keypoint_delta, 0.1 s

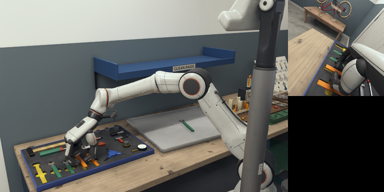R -263 593 988, 4 99 -13, -85 -3 -53, 2, tips 25 49 154, 26 81 156, 9 64 89, -14 60 80, -31 59 72. Base. Camera 1436, 0 29 96, 100 1 0

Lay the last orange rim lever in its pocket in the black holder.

R500503500497500498504500502t501507497i501493497m500500500r499500501l501500500 B500500500
